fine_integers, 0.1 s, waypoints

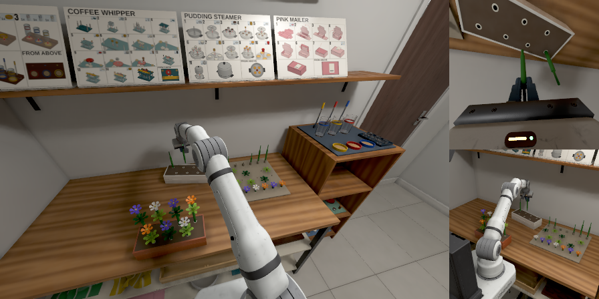R 851 226 219, 48 13 -87, -28 96 -1, 10. Base. Camera 11 132 765, 81 -18 -56, -21 -98 0
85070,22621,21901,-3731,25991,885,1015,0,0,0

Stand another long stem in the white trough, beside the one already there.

85496,24575,20101,-3764,25962,829,32,48,0,-4
